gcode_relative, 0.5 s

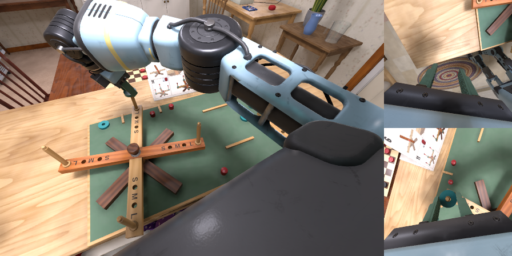R 655 -72 979, 14 -35 -92, -93 -37 0, 38. L 415 354 1065, 0 0 -100, -63 -77 0, 50. Base. Head -30 51. Camera 176 -38 1311, 54 -32 -78, -51 -86 0

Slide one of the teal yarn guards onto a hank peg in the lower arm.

T1 G91 G1 X0.1 Y0.0 Z-37.7 A0.0 B0.0 C0.0 S32.3
